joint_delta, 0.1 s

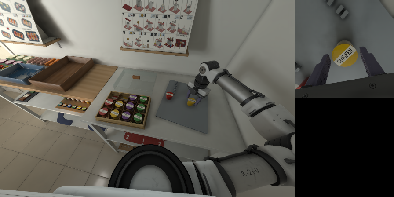R joints 83 97 -88 104 97 -90 74, 668 -253 56, 0 0 -100, -79 -61 0, 58. Torso joints 606. Base. Camera 248 5 534, 65 4 -76, 6 -100 0

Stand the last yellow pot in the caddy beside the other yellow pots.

R500496497501496503501500
